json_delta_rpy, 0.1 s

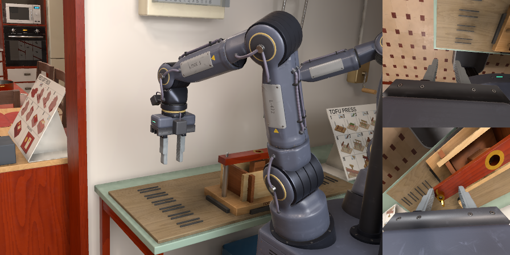R 407 -119 998, -1 0 -100, 52 85 -1, 55. L 334 376 1033, 0 0 -100, -1 -100 0, 37. Base. Camera -591 919 1402, 81 -53 -25, -53 -84 5

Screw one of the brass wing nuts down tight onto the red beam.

{"right": {"position": {"x": 1.7, "y": -6.4, "z": -2.2}}}
